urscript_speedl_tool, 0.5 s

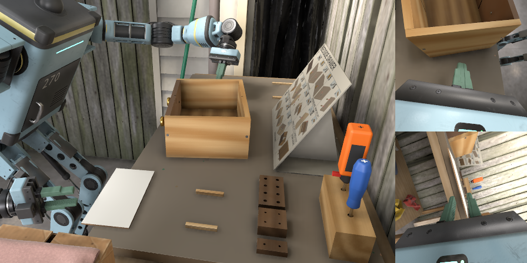R -313 520 655, 99 -2 15, -2 -100 -4, 27. L 80 422 1246, -26 79 -55, -90 0 43, 0. Base. Camera 551, 0 46 89, 100 0 0

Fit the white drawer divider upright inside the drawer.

speedl(in_tool([0.003, -0.003, 0.054, 0.02, 0.02, -0.03]), a=5) # right
rq_move(192) # right
speedl(in_tool([0.000, 0.000, 0.000, 0.00, 0.00, 0.00]), a=5) # left
rq_move(255) # left
set_base([0.000, 0.000, 0.000])
